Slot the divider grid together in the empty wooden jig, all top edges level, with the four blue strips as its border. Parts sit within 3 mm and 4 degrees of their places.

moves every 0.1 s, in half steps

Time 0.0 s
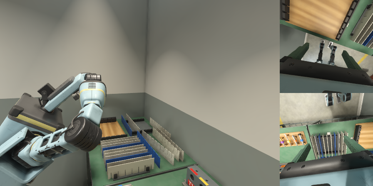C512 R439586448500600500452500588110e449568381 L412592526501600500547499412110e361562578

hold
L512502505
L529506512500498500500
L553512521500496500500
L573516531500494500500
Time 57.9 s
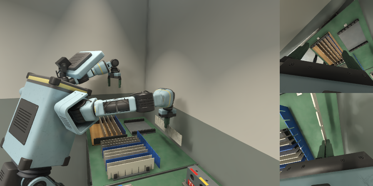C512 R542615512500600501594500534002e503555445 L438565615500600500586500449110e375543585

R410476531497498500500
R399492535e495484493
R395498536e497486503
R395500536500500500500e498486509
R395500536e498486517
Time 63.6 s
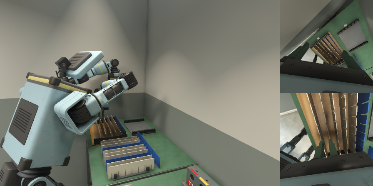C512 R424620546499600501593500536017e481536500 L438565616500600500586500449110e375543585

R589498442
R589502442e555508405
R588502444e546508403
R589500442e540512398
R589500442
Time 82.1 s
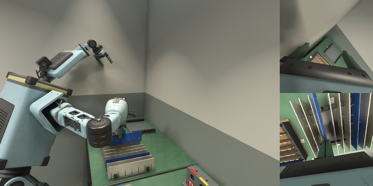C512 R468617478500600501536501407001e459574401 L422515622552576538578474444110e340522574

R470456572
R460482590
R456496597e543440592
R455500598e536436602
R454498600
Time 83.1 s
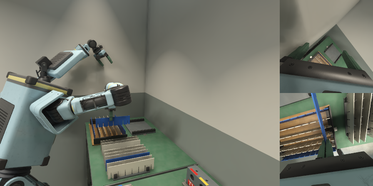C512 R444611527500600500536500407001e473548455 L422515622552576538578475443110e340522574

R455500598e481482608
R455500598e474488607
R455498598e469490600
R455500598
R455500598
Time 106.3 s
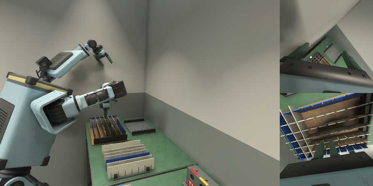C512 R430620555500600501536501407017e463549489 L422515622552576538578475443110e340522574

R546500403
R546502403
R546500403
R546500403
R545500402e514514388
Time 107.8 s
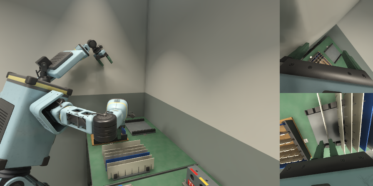C512 R466624483500600501536501407017e462572406 L422515622552576538578474443110e340522574

R504522493
R501510498
hold
hold
hold
hold
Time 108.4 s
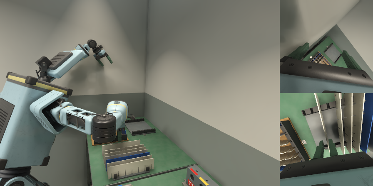C512 R467627482500600501536501407017e462573405 L422515622552576538578474444110e340522574

R502516501
R501532498
R501540498
R500540500
R499532502
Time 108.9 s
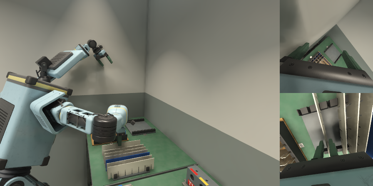C512 R467635483500600500536500407017e462573405 L422515622552576538578475444110e340522574

R499522502
hold
R500502500
hold
hold
R500500500500500500483
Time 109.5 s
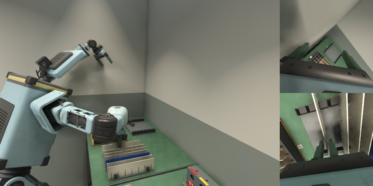C512 R467637483500600501536501407015e462573405 L422515622552576538578474444110e340522574

hold
hold
hold
R499490502
R499474502
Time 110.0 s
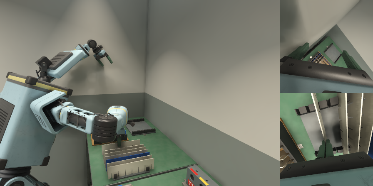C512 R467636483500600500536500407001e462573405 L422515622552576538578475444110e340522574

R499450502
R499424502
R498410509
R490410521
R478430544
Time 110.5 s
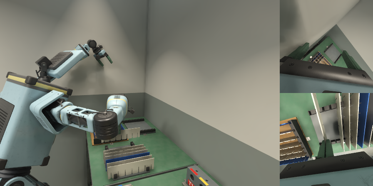C512 R465615486500600501536501407001e463570407 L422515622552576538578475444110e340522574

R466458571e537448571 Le501500498
R459480591
R455492598
R451500597
R451500597
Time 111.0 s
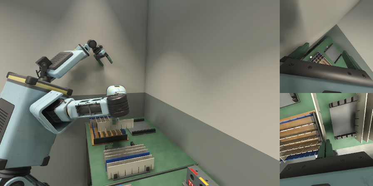C512 R452611510500600500536500407001e472556432 L422515622552576538579475444110e340522574

R452500599e509456616
R451502600e502460612
R451500600e493468613
R452500599
R452500599
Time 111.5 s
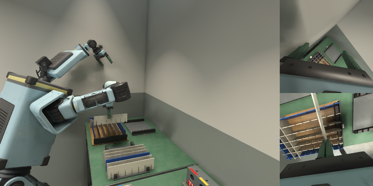C512 R438611537500600500536500407001e471546464 L422515622552576538579475444110e340522574

R452500599
R454500597
R452500599e458492598
R453506594
R457514590
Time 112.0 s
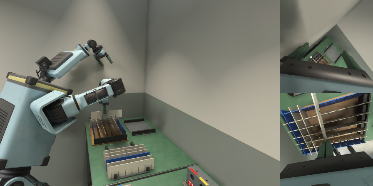C512 R425612563499600500536500407001e461545492 L422515622552576538579474444110e341522574

R467524569
R482532540
R495530515
R500516503
hold
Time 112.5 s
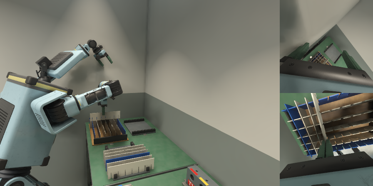C512 R421618570499600500536500407001e455549502 L422515622552576538578475444110e341522574

R500500500
hold
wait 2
R500516500
R500534500
R500544500
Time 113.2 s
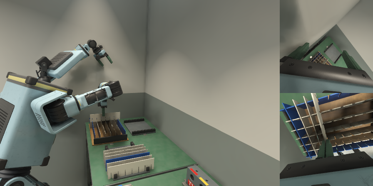C512 R421622571499600500536501407001e456551502 L422515622552576538578474444110e341522574

R500544500
R500544500
R500542500
R500540500
R500536500
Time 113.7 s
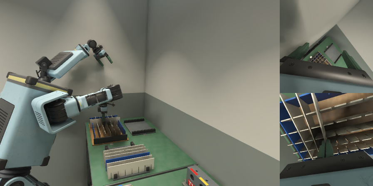C512 R421633571499600500536500407001e456557504 L422515622552576538579474444110e341522574

R500528500
R500516500
R500508500
hold
hold
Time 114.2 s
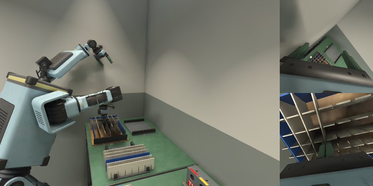C512 R421637571499600500536501407001e456560505 L422515622552576538578474444110e341522574

R500500500500500500516
hold
hold
hold
R500496500
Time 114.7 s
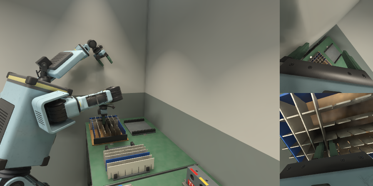C512 R421637571499600500536501407017e456560505 L422515622552576538578474444110e341522574

R500474500
R501450498e501468490
R507430485e507454477
R515422468
R528444440
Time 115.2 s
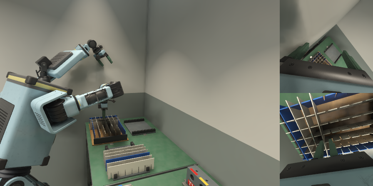C512 R423622566500600501536501407017e458551499 L422515622552576538578474444110e340522574

R539472415
R548490401
R547498398
R547500398
R547500398e530502388
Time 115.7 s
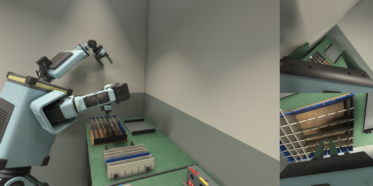C512 R437620539499600501536501407017e470549474 L422515622552576538578474444110e340522574

R547500398
R546502397
R549500397
R549500400
R547500398
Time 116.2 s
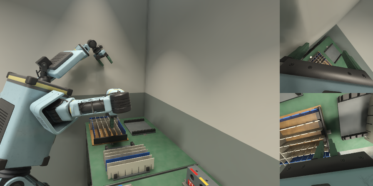C512 R450620512500600501536501407017e474555441 L422515622552576538578474444110e340522574

R547502398
R546502397
R547500398
R547500398
R547502398
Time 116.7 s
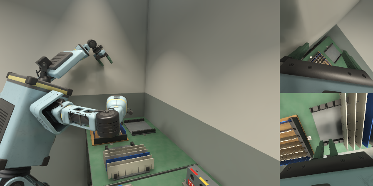C512 R464620485500600501536501407017e465569409 L422515622552576538578474444110e340522574

R545510404e438564418
R542518415e444552433
R528528443e460526458
R515532470
R507522492
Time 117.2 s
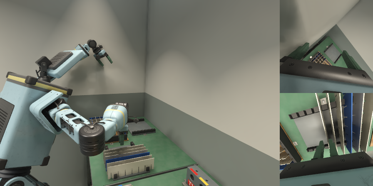C512 R472626469500600501536501407017e452580394 L422515622552576538578475443110e340522574

R503510497
hold
hold
hold
hold
R499516502
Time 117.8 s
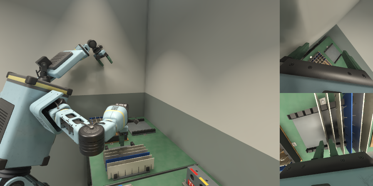C512 R472627469500600501536501407017e452580394 L422515622552576538578474444110e340522574

R500534500
R500540500
R500540500
R500532500
R500522500
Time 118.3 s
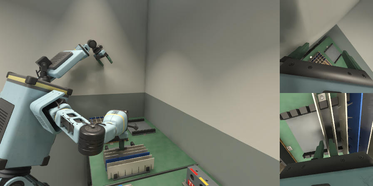C512 R472636469500600500536500407017e452580393 L422515622552576538578474444110e340522574

R500510500
hold
hold
R500500500500500500482
hold
hold
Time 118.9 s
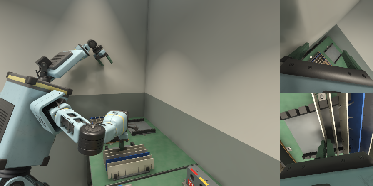C512 R472637469500600500536500407002e452579393 L422515622552576538578474444110e340522574

hold
R500498500
R500484500
R500464500
R499440502e502504501
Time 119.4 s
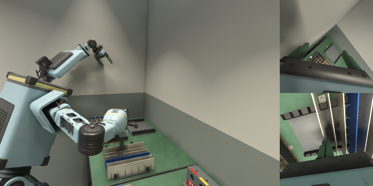C512 R472632468500600501536500407001e452579393 L422515622552576538579474444110e340522574

R497422503e506502505
R495412512e517492514
R489416525e529478528
R477440551
R465466575
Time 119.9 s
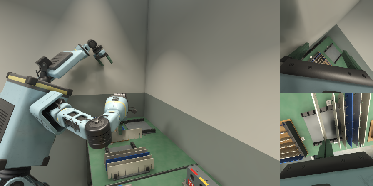C512 R468612477500600501536500407001e458576399 L422515622552576538579474444110e341522574

R457486590
R455496596
R455500596e544446590
R455500596e539444596
R455500596e532448601
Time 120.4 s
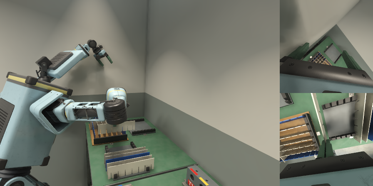C512 R455611502500600500536500407001e470561423 L422515622552576538579475444110e340522574

R455500596e524454607
R455500596
R455500596
R455500596
R453500594e491474608
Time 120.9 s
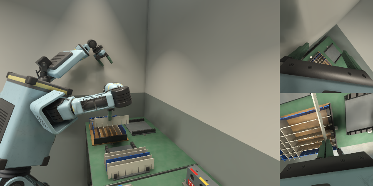C512 R442611528500600500536500407001e474551453 L422515622552577538579475444110e340522574

R453500594e483478609
R455498596e478482602
R455500596
R456500594
R459512588
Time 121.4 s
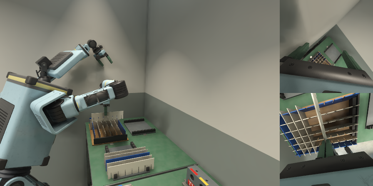C512 R429612553499600500536500407001e466547482 L422515622552577538579475444110e340522574

R463522577
R477530549
R490530523
R498522506
R500510500
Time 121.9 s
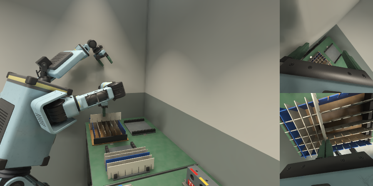C512 R424618562499600500536500407001e461551494 L422515622552576538579475444110e340522574

hold
R500500500
hold
hold
R500516500
R500532500
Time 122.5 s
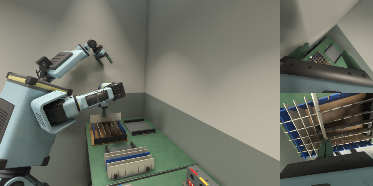C512 R424621562499600500536500407001e461551494 L422515622552576538578474444110e340522574

R500544500
R500544500e499514507
R500544500
R500542500
R500540500
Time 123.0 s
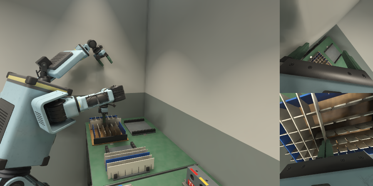C512 R424632562499600500536501407001e461556496 L422515622552576538578474444110e340522574

R500536500
R500528500
R500516500
R500506500
hold
hold
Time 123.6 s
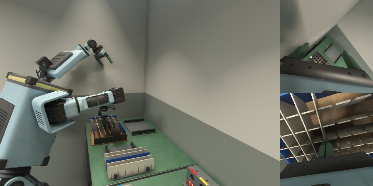C512 R424638562499600500536501407001e461560497 L422515622552576538578474444110e340522574

R500500500500500500516
hold
hold
hold
R500486500
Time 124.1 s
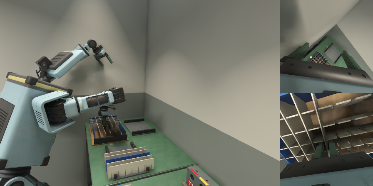C512 R424637562499600500536500407017e461560497 L422515622552576538578474444110e340522574

R500462500
R504438493
R510424479
R521432457
R534458429e532470422
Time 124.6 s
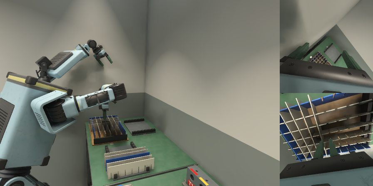C512 R428621556499600501536501407017e464552490 L421515622552576538578474444110e340522574

R544482409
R546494400
R547500398
R546500400
R546500400
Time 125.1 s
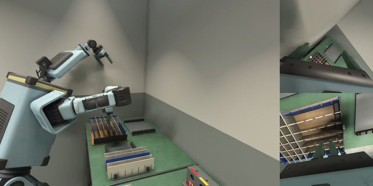C512 R441620529500600501536501407017e473552462 L422515622552576538578474444110e340522574

R547500398e505514383
R547502398
R547500398
R546500400
R546500400
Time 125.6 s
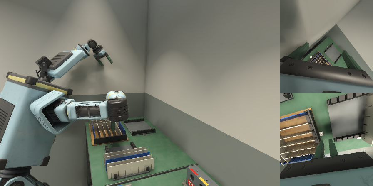C512 R455620502500600501536501407017e472560429 L422515622552576538578474443110e340522574

R547502398
R547502398
R548500401
R548500401
R548504401e436556427
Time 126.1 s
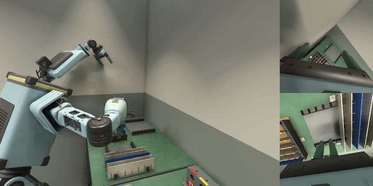C512 R468620475500600501536501407017e458574400 L422515622552576538578474444110e340522574

R544514406e437556438
R534524429
R520532459
R510528482
R504516495
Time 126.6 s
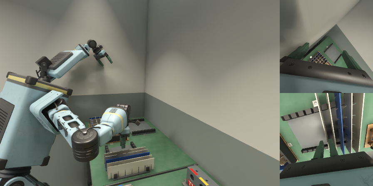C512 R475626462500600501536501407017e447583390 L422515622552576538578474444110e340522574

hold
R500500500
hold
hold
R500516500
R500532500
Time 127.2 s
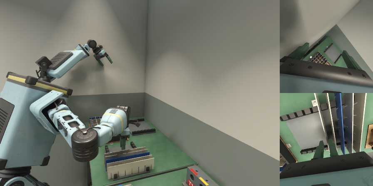C512 R475629462500600500536500407017e447583389 L422515622552576538578474444110e340522574

R500540500
R500540500e495506496
R500532500e497510500
R500522500e498502499
R500510500e500498500
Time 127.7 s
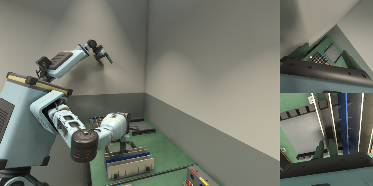C512 R475637461500600500536500407017e446584389 L422515622552576538579474444110e340522574

hold
hold
hold
R500500500500500500483
hold
hold
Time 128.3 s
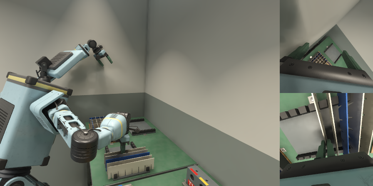C512 R475637461500600500536500407002e446584389 L422515622552576538578474444110e340522574

hold
R500498500
R500484500
R500466500
R499442502
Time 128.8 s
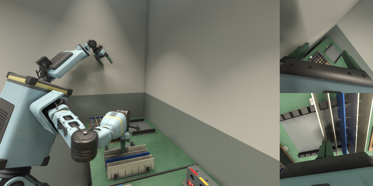C512 R475632461500600501536500407001e446584389 L422515622552576538578474444110e340522574

R500422503e511498509
R497412510e520488514
R490416523e532470525
R475440550
R465466575
